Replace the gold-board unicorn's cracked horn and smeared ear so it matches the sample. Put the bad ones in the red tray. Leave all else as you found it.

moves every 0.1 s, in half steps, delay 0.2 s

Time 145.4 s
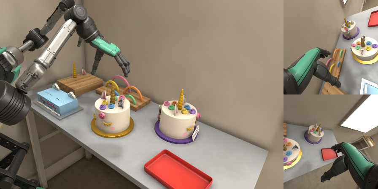C526 R480575439500600501599500512096t515488623i521606624m504606625r487607622l472604602e419576378 L442577542501600500401501487096t515512623i521394624m504394625r487393622l472396602e360582572

hold
B502498502
B508494509
B515488517
B523483525
B529478531
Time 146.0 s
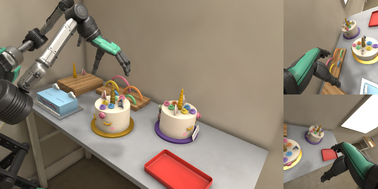C526 R482574441500600501599500514096t515488623i521606624m504606625r487607622l472604602e422576378 L442577543501600499401501486096t515512623i521394624m504394625r487393622l472396602e360582572

B533475536
B535474539
B536474540
B535474538
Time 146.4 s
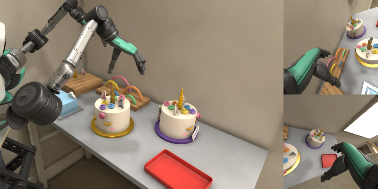C526 R499575448500600501597500525096t515488623i521606624m504606625r487607622l472604602e446576380 L448577545501600500403501475096t515512623i521394624m504394625r487393622l472396602e362582565

B531476535
B527480530
B521485523
B513490515
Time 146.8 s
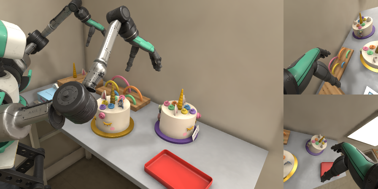C526 R512575457500600501594500534096t515488623i521606624m504606625r487607622l472604602e464576383 L452578548501600500406501465096t515512623i521394624m504394625r487393622l472396602e365582560

B505495507
hold
hold
R497498499 L497498499
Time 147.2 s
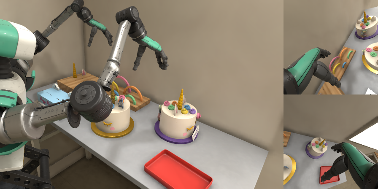C526 R517575461499600501593500538096t515488623i521606624m504606625r487607622l472604602e474576386 L454578550501600500408500462096t515512623i521394624m504394625r487393622l472396602e366582558

hold
hold
hold
hold
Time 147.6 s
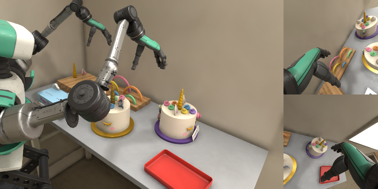C526 R516575461500600501593500538096t515488623i521606624m504606625r487607622l472604602e473576386 L453577550501600500408501462096t515512623i521394624m504394625r487393622l472396602e366582558

hold
hold
Ri501500500r500494501l500499500
Ri502500500m501500500r500467498l502482507
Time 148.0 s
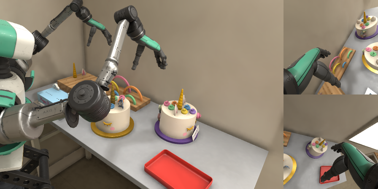C526 R516575461500600501593500538096t515488623i521606624m504606625r487607622l472604602e474576386 L453577550501600500408501462096t515512623i521394624m504394625r487393622l472396602e366582558

Rm502500500r502438474l505451500
Ri502500500m502500500r502443453l507437475
Rr503467451l505454453
Rr502492471l503482460
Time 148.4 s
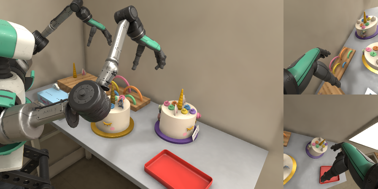C526 R517575461500600501593500538096t515488623i523605624m505606625r487557610l474571608e474576386 L453577550501600500408501462096t515512623i521394624m504394625r487393622l472396602e366582558

Rl500499479
Rl501500496
R493502504t500505501i500492501m500495500r500501495l501501496
R482508513504498502500t500510501i500486501m500489500
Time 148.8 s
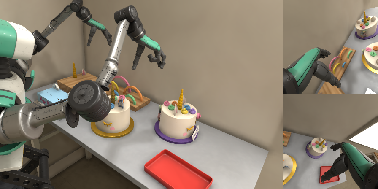C526 R516575461500600501593500538096t515488623i524605624m506606625r490539570l478538563e474576386 L453577550501600500408501462096t515512623i521394624m504394625r487393622l472396602e366582558

R468516527508496505500t500511501i500486501m500488500
R454524543510496505500t500513500i500489500m500488500r500500499
R441530553513496506500t500512500i500489500m500488500
R434534557514494508500t500513500i500489500m500488500
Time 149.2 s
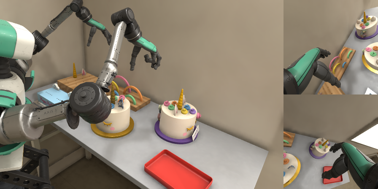C526 R510578467497600505592500540077t515500624i524590626m506594625r490540566l479539559e474578386 L453577550501600500408501462096t515512623i521394624m504394625r487393622l472396602e366582558

R433536558514494508500t500514500i500489500m500488500
R431536559516494507500t500512500i500488500m500488500
R431536559516494507500t500510500i500493500m500488500
R433538558514494508500t500509500i500494500m500495500
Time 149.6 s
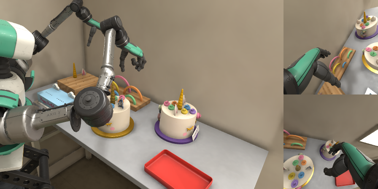C526 R497585478493599514590500543051t515514624i524578626m506581625r490540566l479539559e475582389 L453577550501600500408501462096t515512623i521394624m504394625r487393622l472396602e366582558

R438542555514494508500t500502500i500496500m500495500
R444546549514494508500t500503500i500497500m500497500
R458546538513494506500i500498500m500498500
R474540523510496505500t500509499i499495499m500496499r500500498l500500499
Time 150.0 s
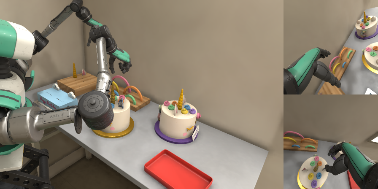C526 R483593491487596525588500547034t515522624i524570626m506572625r490540566l479539559e476588393 L453577550501600500408501462096t515512623i521394624m504394625r487393622l472396602e366582558

R489528509t500501500i500499500m500499500r499500500l500499500
Ri500501500
Rr500500501l500500501
hold
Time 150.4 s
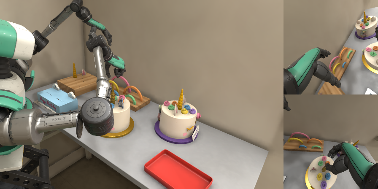C526 R478601496484594530587500549027t515526624i524567625m506569625r490540566l479539559e477594394 L453577550501600500408501462096t515512623i521394624m504394625r487393622l472396602e366582558

hold
hold
R499516498t500502500i500499500m500499500e502518496
R498536497t500506499i500497499m500497499r500500499l500500499
R499554494t500503500i500497500m500498500r499500500l501500500
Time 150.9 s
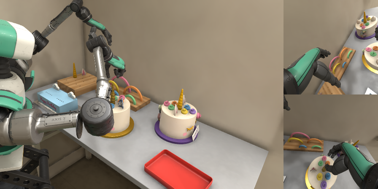C526 R478601496484594530587500549030t515524624i524569626m506569625r490540566l479539560e477594394 L453577550501600500408501462096t515512623i521394624m504394625r487393622l472396602e366582558

R500562496t500503500i500498500m500499500r500500499
R499562498t500505499i500497500m500498500r500501498l500500498
R499556498t500501500i500499500m500499500r501500500l499500500
R500542500t500505499i500497499m500497499r500500499l500500499
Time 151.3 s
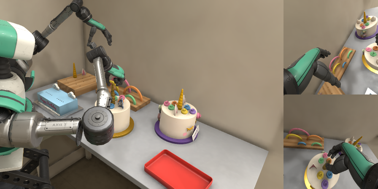C526 R478613495484594530587500549024t515528624i524566625m506567625r490540566l479539559e477600391 L453577550501600500408501462096t515512623i521394624m504394625r487393622l472396602e366582558

R500530500t500502501i500496500m500496500r500500502l500500501
R500514500
Rt500502501i500497501m500497501r500500501
R499500498t500504500i500496500m500496500
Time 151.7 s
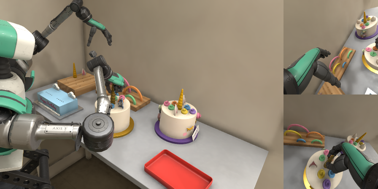C526 R478622495484594530587500549016t515532624i524563625m506563625r490540565l478539559e478605389 L453577550501600500408501462096t515512623i521394624m504394625r487393622l472396602e366582558

Rt500505500i500495500m500495500
Rt500500499i500494500m501500500
Ri500495500
Rt500503499i500499499m500498499
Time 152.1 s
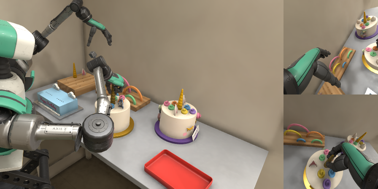C526 R478622495484594530587500549011t515533625i524558626m506561626r490540566l478539559e478605389 L453577550501600500408501462096t515512623i521394624m504394625r487393622l472396602e366582558

Rt500509498i499499499m500496499r500500499l501500499
Rr500500497l501500498
R500498500l501500497
R500486500i500497499r500500497
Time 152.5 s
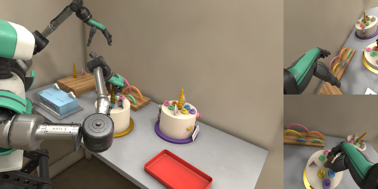C526 R478622495484594530587500549010t515534624i524557625m507561626r490540565l479539559e478605389 L453577550501600500408501462096t515512623i521394624m504394625r487393622l472396602e366582558

R500474500m499496498r500500497l500500498
R498460501t501506499m499495498l500501498
R498452501i499497499r500501498
R499458498
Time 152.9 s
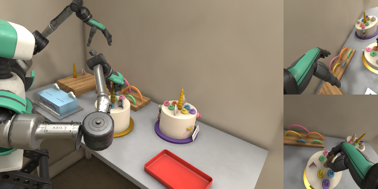C526 R478618495483594529587500549009t515535624i524557625m506561626r490540562l479539556e478604389 L453577550501600500408501462096t515512623i521394624m504394625r487393622l472396602e366582558

R499470498r500501498l500501499
R500484500t500507498
hold
hold
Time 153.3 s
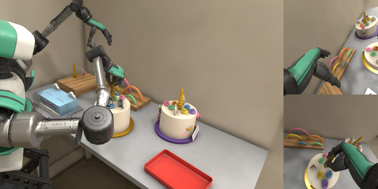C526 R478610495483594530587500549008t515535625i524556625m506560625r490541560l479541554e477599391 L453577550501600500408501462096t515512623i521394624m504394625r487393622l472396602e366582558

hold
R500478500496500498500
R502454499492500495500
R504426500487502494500r499501499l500500499
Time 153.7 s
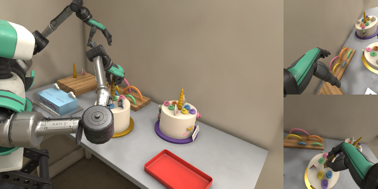C526 R478610495484594529587500549008t515535625i524556625m506560625r490541559l479541554e477599391 L453577550501600500408501462096t515512623i521394624m504394625r487393622l472396602e366582558

R508408497481502493500
R518400491479502489500
R534406483479502489500
R555430471479504489500
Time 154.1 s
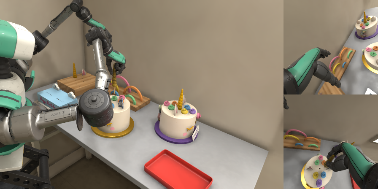C526 R480593494488598519588501548008t515535625i524556625m506560625r490542558l478541553e476588397 L453577550501600500408501462096t515512623i521394624m504394625r487393622l472396602e366582558

R572460460479504489500t500507498i499496499
R583496451479502489500r500500499
R584524445479502489500e510512478
R580544443479504489500l500500499
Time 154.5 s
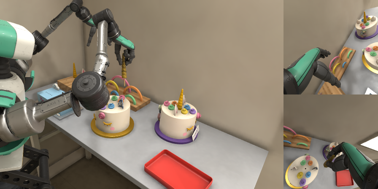C526 R495582485497600501589502546007t515535625i523556625m506560625r490542558l478541553e472575400 L453577550501600500408501462096t515512623i521394624m504394625r487393622l472396602e366582558

R573554443478504488500
R566560443478502488500t500506498i500498499
R563564442479502489500t500505498r500500501l501500501
R559564440479502489500
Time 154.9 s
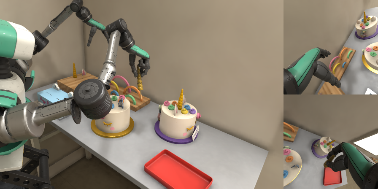C526 R510591474504599487590502544007t515535625i523556625m506560625r490542557l478541552e474579395 L453577550501600500408501462096t515512623i521394624m504394625r487393622l472396602e366582558

R554566436478504490500t500505499
R550566433476504489500r500500501
R547566431478502488500
R544566430479502489500
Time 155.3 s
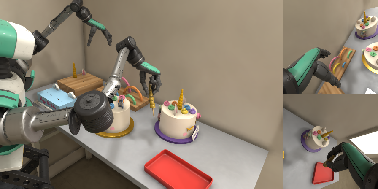C526 R522605459511595471591502541008t515535624i524556625m506560625r490542559l479541553e476584386 L453577550501600500408501462096t515512623i521394624m504394625r487393622l472396602e366582558

R542568427479502489500
R537570427478504490500
R534572427478504490500t500506498
R531576429479502489500
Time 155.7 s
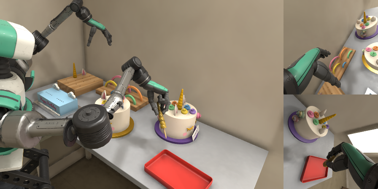C526 R532620443518588456592501540008t515535625i524556625m506560625r490542559l479541553e477590376 L453577550501600500408501462096t515512623i521394624m504394625r487393622l472396602e366582558

R528578431479502489500
R523580439479502489500
R519578451480502491500
R511564469486502492500
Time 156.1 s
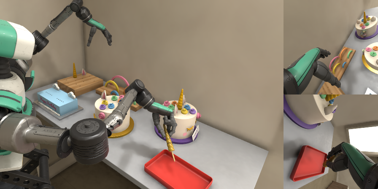C526 R539636427523578442593501537008t515535624i524556625m506560625r490542559l479541553e476595368 L453577550501600500408501462096t515512623i521394624m504394625r487393622l472396602e366582558

R505546485490502495500
R500522496
hold
hold
